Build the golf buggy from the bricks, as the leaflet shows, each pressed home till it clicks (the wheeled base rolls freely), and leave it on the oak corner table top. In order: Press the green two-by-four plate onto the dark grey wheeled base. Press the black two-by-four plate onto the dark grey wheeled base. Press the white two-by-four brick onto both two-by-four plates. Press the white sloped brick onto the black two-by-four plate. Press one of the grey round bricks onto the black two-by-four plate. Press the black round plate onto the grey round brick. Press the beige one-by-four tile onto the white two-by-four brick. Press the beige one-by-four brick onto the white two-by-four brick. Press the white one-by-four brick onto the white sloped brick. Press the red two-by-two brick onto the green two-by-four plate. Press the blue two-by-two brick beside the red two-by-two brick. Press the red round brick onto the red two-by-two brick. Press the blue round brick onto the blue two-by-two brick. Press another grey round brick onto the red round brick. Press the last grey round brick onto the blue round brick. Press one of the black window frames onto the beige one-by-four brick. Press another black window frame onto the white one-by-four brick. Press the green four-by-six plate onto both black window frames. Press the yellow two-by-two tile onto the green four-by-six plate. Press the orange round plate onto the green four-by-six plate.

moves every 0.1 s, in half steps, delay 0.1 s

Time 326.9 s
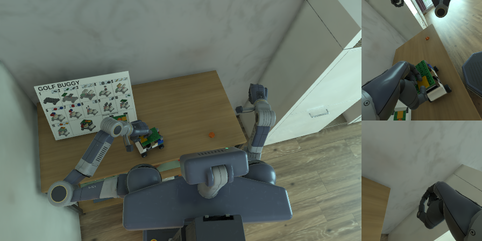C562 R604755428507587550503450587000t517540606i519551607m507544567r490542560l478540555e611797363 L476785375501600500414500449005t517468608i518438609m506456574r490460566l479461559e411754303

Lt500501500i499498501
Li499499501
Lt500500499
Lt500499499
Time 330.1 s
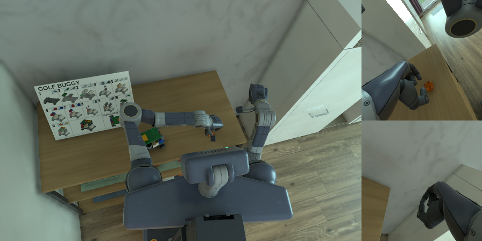C562 R605755428506587550503450587000t517540606i519551607m507544567r490542560l478540555e611797363 L567807398500600500412499453011t517472607i517434608m506456574r490460566l479461559e466744382

hold
L497500499
hold
hold
Ri500498499
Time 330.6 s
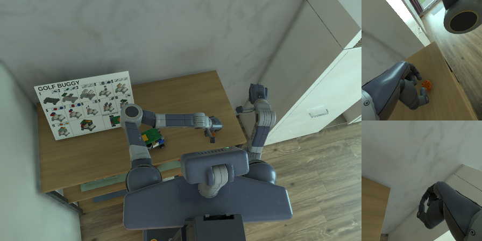C562 R604755428506587550503450587000t517540606i519551607m507544567r490542560l478540555e611797363 L566809399500600500412500453011t517472607i517434608m506456574r490460566l479461559e466745382

L497498499
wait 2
L499512498500498500500
L500524500500496500500
L502524499
L499516498
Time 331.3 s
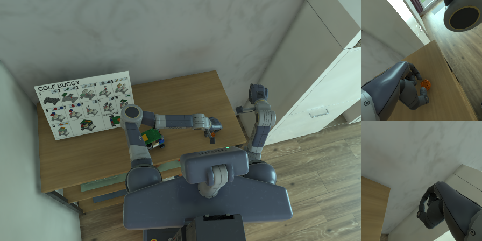C562 R604755428506587550503450587000t517540606i519551607m507544567r490542560l478540555e611797363 L567812399500600500412500452011t517472607i517434608m506456574r490460566l479461559e466747382

L497510499
L499506498
L499502498
hold
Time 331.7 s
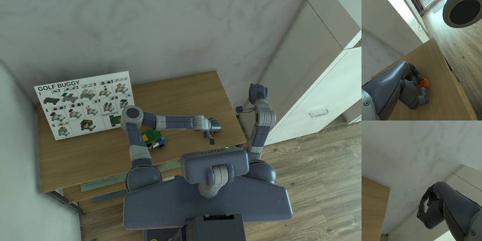C562 R604755428506587550503450587000t517540606i519551607m507544567r490542560l478540555e611797363 L567814399500600500413500452011t517472607i517435608m506456574r490460566l479461559e466748381

hold
Lt500495499i501505500
L499498498
Lt500496500i501505500
Lt500501499i500501499
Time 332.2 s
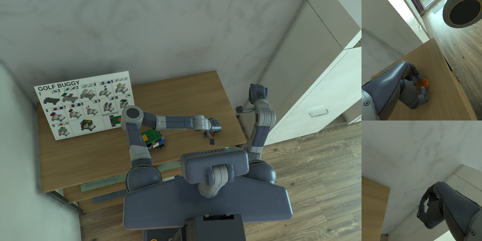C562 R604755428506587550503450587000t517540606i519551607m507544567r490542560l478540555e611797363 L567814399500600500413500452007t517470607i518438608m506456574r490460566l479461559e466748381

L499500498t500498498i500503498m500500498r500500498l500499499
Lt500499498i500502498m500500497r500500497l501499498
L499500498t500498499i500502499m500500497l501500497
Lm500500497r500500497l501500497
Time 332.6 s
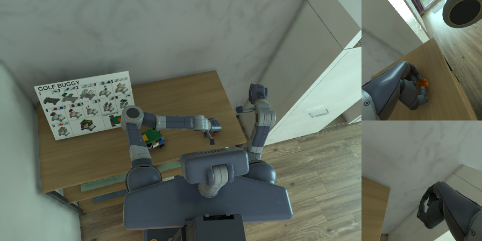C562 R604755428506587550503450587000t517540606i519551607m507544567r490542560l478540555e611797363 L567815399500600500413500452008t517470606i518438607m506456571r490460564l479461557e466748381

Lm500500497r500499498
hold
hold
Rt500501499 L499492498
L497482499
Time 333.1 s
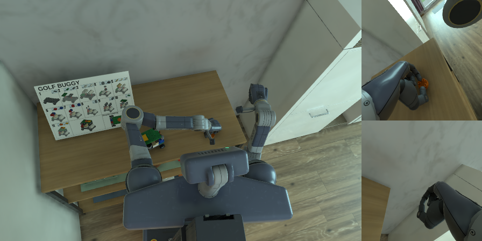C562 R604755428506587550503450587000t517540606i519551607m507544567r490542560l478540555e611797363 L567814399500600500413500452007t517470606i518438608m506456568r490459562l479461555e466748381

L494464496506500500500e494472500
L489448494513496501500
L473428487524484501500
L451416480534470499500
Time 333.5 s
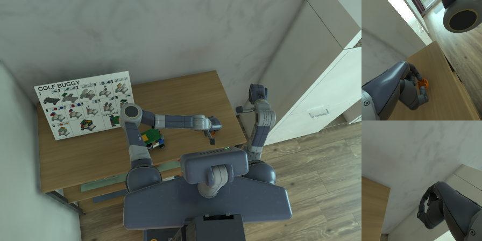C562 R604755428506587550503450587000t517539605i519551607m507544567r490542560l478540555e612797364 L565807399500600505413502451007t517469606i518438608m506456568r490459562l479461555e465743381

L428422475539458495500
L411430471541450490500
L400442471538448483500t500498499m500500499r500499499l500499499
L394454471531446479500i501504499r500499498e471502488
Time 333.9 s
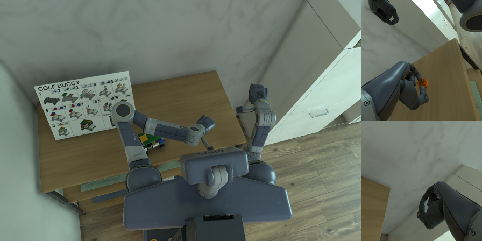C562 R604755428506587550503450587000t517539605i519551607m507544567r490542560l478540555e612797364 L551790395498595532432522430007t517469606i518438608m506456568r490459562l479461555e458735378

L389466471517446478500t501497499m500500498l500499499e468506485
L385472470506446476500r500500498l500499499e452516476
L384480473490444476500t500497499m500499498l500500499e439528464
L383484475476442477500l500500499e422510449
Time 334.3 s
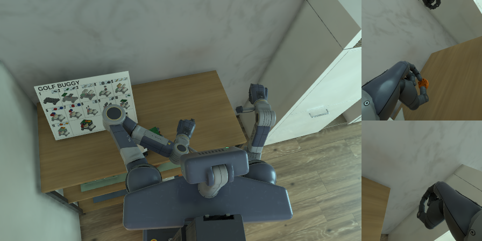C562 R604755428506587550503450587000t517539605i519551607m507544567r490542560l478540555e611797363 L523780388498590544475542413007t518469607i518438608m506456566r490458559l478459554e444739372

L382490478466440479500e411468428
L383496477460440481500e410434402
Rt501502500 L390502477460440486500e422448400
L399508479464444491500e441488416
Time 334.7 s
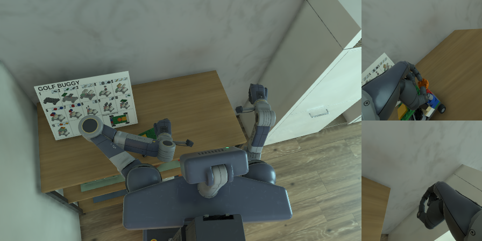C562 R604755428506587550503450587000t517539605i519551607m507544567r490542560l478540555e611797363 L498779383499598519523519405008t517469607i518438608m506455565r490459559l478459553e425730352

L427516484472456494500e464510447
Rt500502499 L453518490480472497500e482510471
L479512495489486500500
L494504496t500498499m500501501l501500501
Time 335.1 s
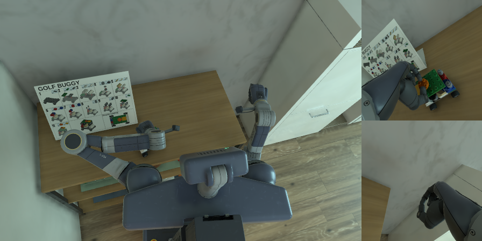C562 R604755428507587550503450587000t517540606i519551607m507544567r490542560l478540555e611797363 L484782379501600501549501413008t517469607i518438608m506455565r490459559l478459553e420732344

Lm500501502r500500501
hold
hold
hold
hold
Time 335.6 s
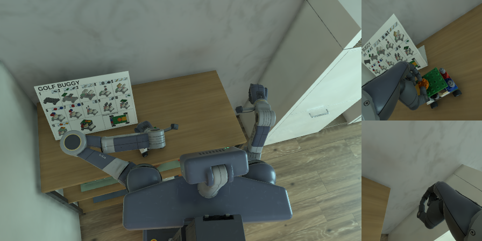C562 R604755428507587550503450587000t517540606i519551607m507544567r490542560l478540555e611797363 L483783379500600500551500414007t517469607i518438608m506456567r490459560l479459554e420732344

L502498499
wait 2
Ri501499499
Rt501501499
L504500500
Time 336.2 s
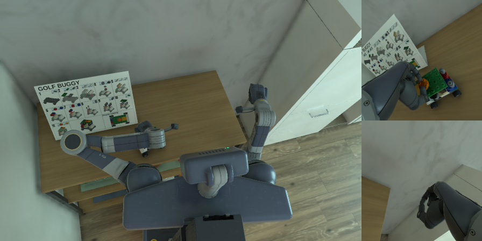C562 R604755428507587550503450587000t517540606i520551607m507544567r490542560l478540555e611797363 L483783379500600500551500414007t517470607i518438608m506456567r490459560l479459554e420732344

L511502506
L509504507
L503504503e503488501
L499504498e500482494
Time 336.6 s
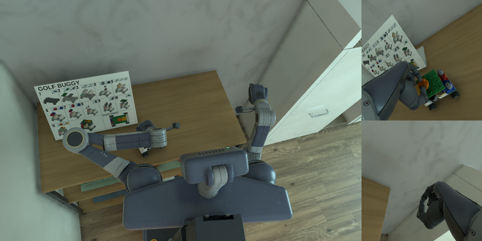C562 R604755428507587550503450587000t518539605i520551607m507544567r490542560l478540555e611797363 L485784380500600500551500414007t517470607i518438608m506456567r490459560l479459554e421731346

L499504496
L499504496
L501504497
L501504497
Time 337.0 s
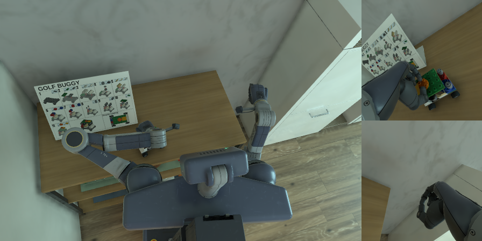C562 R604755428507587550503450587000t518539605i520551607m507544567r490542560l478540555e611797363 L485785380500600500551500414007t517470607i518438608m506456567r490459560l479459554e421730346

hold
hold
Ri500498500
hold
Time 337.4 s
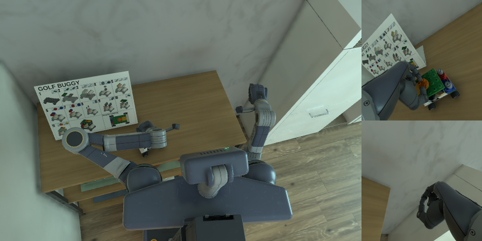C562 R604755428507587550503450587000t518539605i520551607m507544567r490542560l478540555e611797363 L485785380500600500551500414007t517470607i518438608m506456567r490459560l479459554e421730346

Rt500502500 L501508497t500497498
L501512497i500504498m500500499r500500499
L499514498l500500499
L499516498
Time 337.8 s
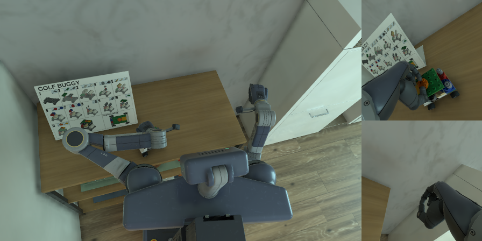C562 R604755428506586550503450587000t517540606i520551608m507544567r490542560l478540555e611797363 L485786380500600500551500414007t517469606i518438607m506456567r490459560l479459554e421730346

L499516498t501497499m500499499r499499499e503492501
L499518498e504484500
Le503496501
L497514497
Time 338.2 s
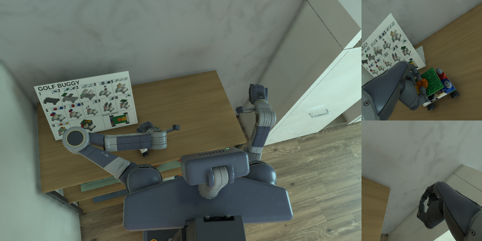C562 R605755427506586550503450587000t517540606i520551608m507544567r490542560l478540555e611797363 L485786380500600501550501414008t517469605i518437606m506455566r490458558l479459553e421728346

L497508497e497520503
L497504497498500501500e500520504
L497502499
L499500498
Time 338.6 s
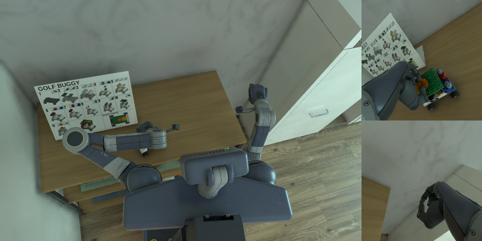C562 R604755428507587550503450587000t517540606i520551608m507544567r490542560l478540555e611797363 L485786380500600500550500414008t517469606i518438607m506455566r490458558l478459553e421730346

L499500498
L499500498
hold
hold
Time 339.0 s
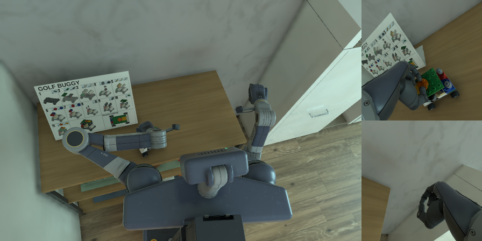C562 R604755428507587550503450587000t517540606i520551608m507544567r490542560l478540555e611797363 L485786380500600500550500414008t517469607i518438608m506455566r490458558l478459553e421730346

Ri500499499
hold
Lt500499499i500502499
Rt500501499 L499498498t500501500i500499500
L499496498t500502500i500498500
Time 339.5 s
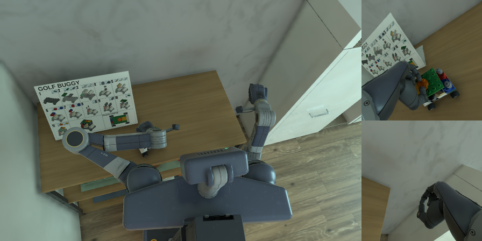C562 R604755428507587550503450587000t517540606i520551608m507544567r490542560l478540555e611797363 L485786380500600500550500414008t517470607i518438608m506455566r490458558l478459553e421730346

L501494497t500503501i500497500
L501488497t500502500m500500502r500501502l500500501
L501480497m500501505r500500503e501508504
L500466494t500500499m500500506r500499504l500500502e501510504
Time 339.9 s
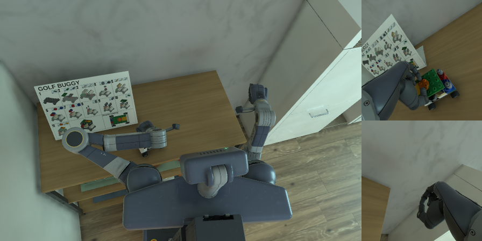C562 R604755428507587550503450587000t517539606i520551608m507544567r490542560l478540555e611797363 L485783380500600500550500414012t517472607i518435608m506456568r490459560l478459554e421731346

Ri500498499 L500452489m500501505r500500503e501506504
Rt501502499 L501452470m500500504l501502503e503510507
L502460450r500500502l501502503
L501476459r500500502l501501503
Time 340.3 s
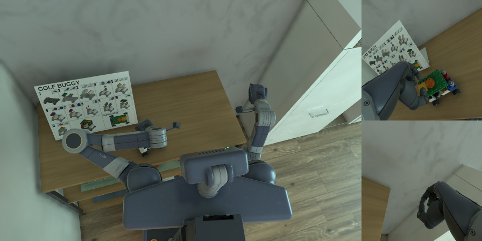C562 R604755428507587550503450587000t517539606i520551607m507544567r490542560l478540555e611797363 L485774375500600500550500414011t517472606i518435608m506456573r490458563l478460556e421732347

Rt500502499 L501492480
Lr500501501l500500502
Lr500501501l500500501
L499500498
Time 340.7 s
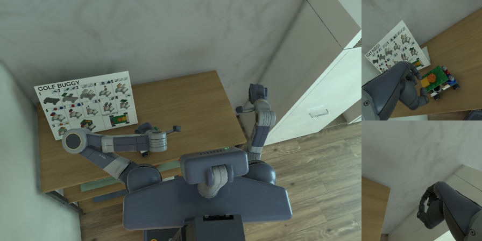C562 R604755428507587550503450587000t517540606i520551607m507544567r490542560l478540555e611797363 L485772372500600500550500414012t517472606i518435608m506456574r490459565l479461559e422731347

R501492497 L499494498r500501501
R501480497e499480503 L501480497e500482500
R499464498e498464501 L501464497e501464502
R499452498e501454504 L501452497e501456502
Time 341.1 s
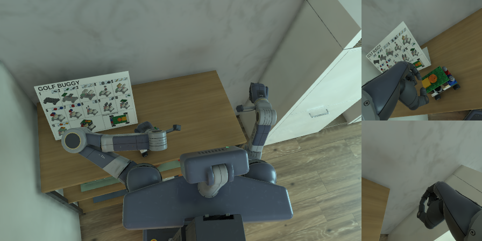C562 R604750428507587550503450587000t517540606i520551607m507544567r490542560l478540555e611793364 L485768372500600500550500414012t517472606i518435608m506456574r490460566l479461559e422727347

R500452496e502454506 L501452497e500458500
R501456497e500458504 L499456498e500460500
R499460498e498460501 L499460498e500462500
R499462498e499462498 L499460498e500462500
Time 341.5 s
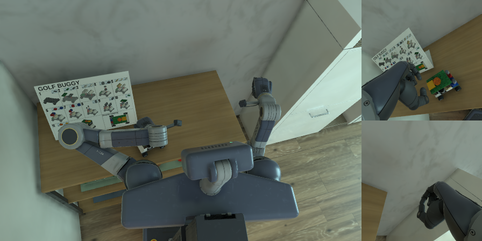C562 R604741428507587550503450587000t517540606i520551607m507544567r490542560l478540555e612785365 L485759372500600500550500414012t517472606i518435608m506456574r490460566l479461559e422720347

R501464497e499464496 L501464497e500464500
R501474497e496472489 L501474497e500468500
R501488497e496488489
Re499498496
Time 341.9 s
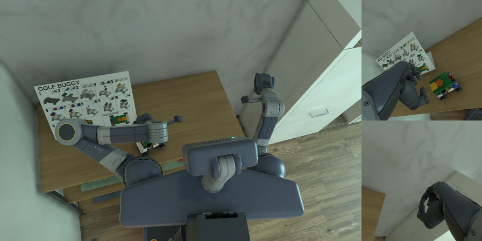C562 R604735428507587550503450587000t517540606i520551607m507544567r490542560l478540555e611777363 L485752372500600500550500414012t517472606i518435608m506456574r490460566l479461559e422711347

hold
hold
hold
hold
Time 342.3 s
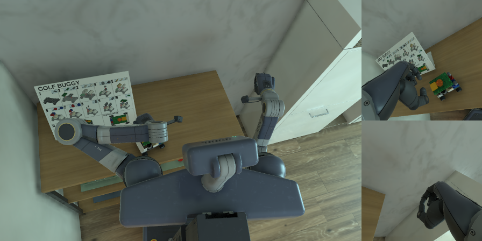C562 R604735428507587550503450587000t517540606i520551607m507544567r490542560l478540555e611777363 L485752372500600500550500414012t517472606i518435608m506456574r490460566l479461559e422711347

hold
hold
hold
hold
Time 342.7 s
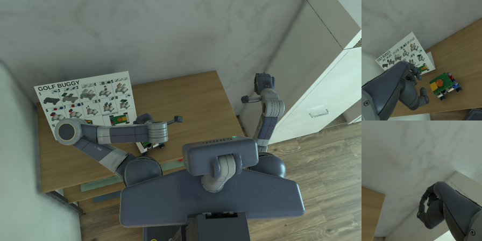C562 R604735428507587550503450587000t517540606i520551607m507544567r490542560l478540555e611777363 L485752372500600500550500414012t517472606i518435608m506456574r490460566l479461559e422711347

hold
hold
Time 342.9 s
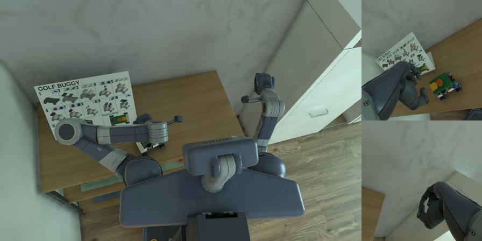C562 R604735428507587550503450587000t517540606i520551607m507544567r490542560l478540555e611777363 L485752372500600500550500414012t517472606i518435608m506456574r490460566l479461559e422711347

hold
hold
hold
hold
Ri500499499
done
